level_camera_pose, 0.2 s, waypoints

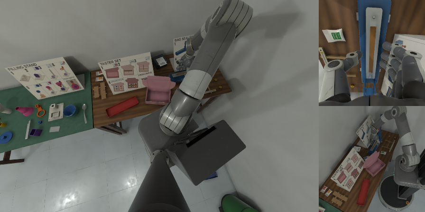R 231 803 662, 0 100 0, -27 0 96, 52, tips 0 -39 176, 30 36 178, 0 36 178, -30 36 178. Camera 913, 0 93 36, 100 0 0
R558701416500600500473500596052t500500500i500500500m500500500r500500500

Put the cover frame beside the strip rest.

R558704416500600500473500596051r500499500
